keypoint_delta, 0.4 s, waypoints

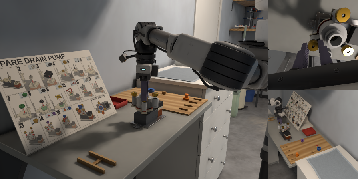R 38 240 815, -1 100 0, 17 0 98, 23. Base. Camera 363, 0 26 97, 100 -1 0

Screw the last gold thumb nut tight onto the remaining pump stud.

R500499500466500509534500491
